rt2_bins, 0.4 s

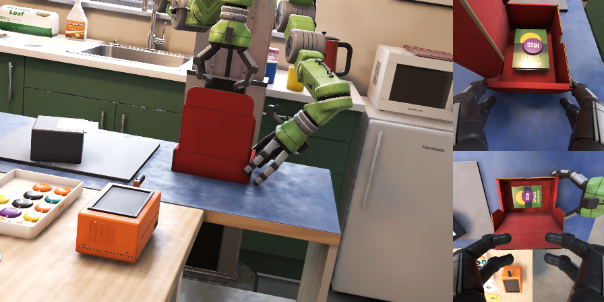R 557 56 220, 10 0 -99, 0 100 0, 48, tips 19 -32 131, 18 32 130, -18 32 131, -18 -32 130. L 496 155 30, 0 -62 -79, -100 -1 0, 119, tips 18 67 146, 18 -67 146, -18 -66 147, -18 65 147. Base. Camera 1787 180 452, -95 -7 -29, -12 98 14

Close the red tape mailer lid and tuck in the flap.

0 101 128 106 128 128 128 158 128 128 128 128 128 128 128 128 128 128 128 128 128 128 128 128 129 128 48 128 123 130 128 141 131 128 141 131 128 115 131 128 128 128
